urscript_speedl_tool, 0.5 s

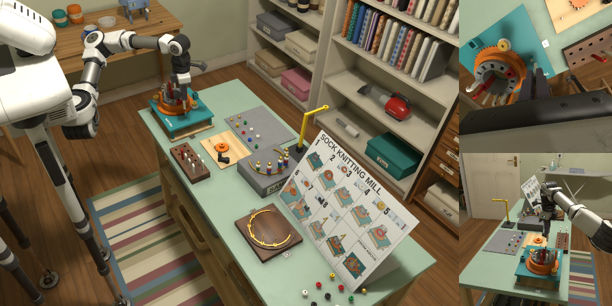R -184 891 1260, 0 100 -1, 27 -1 -96, 5. Base. Camera 1083, 0 69 72, 100 0 0

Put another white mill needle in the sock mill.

speedl(in_tool([0.017, -0.204, -0.046, -0.01, 0.01, -1.23]), a=5)
rq_move(254)
set_base([0.000, 0.000, 0.000])
